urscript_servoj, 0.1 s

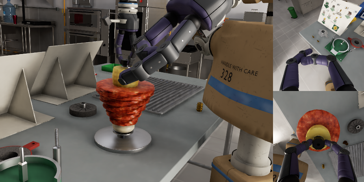R joints 149 12 -130 90 -68 55 -127, 397 -199 1118, -1 0 -100, 25 -97 0, 29, tips 0 -23 145, 0 22 146. L joints 133 43 -100 90 -72 -3 -137, 575 317 1202, 75 -6 -66, -7 -100 1, 0, tips 0 -28 105, 0 -25 146. Torso joints 468. Base. Camera 679 622 1267, -35 -89 -27, -93 35 6
servoj([2.5954, 0.2045, -2.2758, 1.5623, -1.1880, 0.9672, -2.2101]) # right
rq_move(196) # right
set_thumb([0.000, -0.023, 0.145]) # right
set_index([0.000, 0.022, 0.146]) # right
servoj([2.3166, 0.7543, -1.7368, 1.5642, -1.2649, -0.0588, -2.3849]) # left
rq_move(255) # left
set_thumb([0.000, -0.028, 0.105]) # left
set_index([0.000, -0.025, 0.146]) # left
set_torso([0.468])
set_base([0.000, 0.000, 0.0000])

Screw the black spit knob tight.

servoj([2.5586, 0.2263, -2.2026, 1.5444, -1.2824, 0.9302, -1.7896]) # right
rq_move(228) # right
set_thumb([0.000, 0.004, 0.133]) # right
set_index([0.000, -0.017, 0.125]) # right
servoj([2.3175, 0.7555, -1.7363, 1.5663, -1.2658, -0.0589, -2.3839]) # left
set_thumb([0.000, -0.029, 0.104]) # left
set_base([0.000, 0.000, -0.0002])
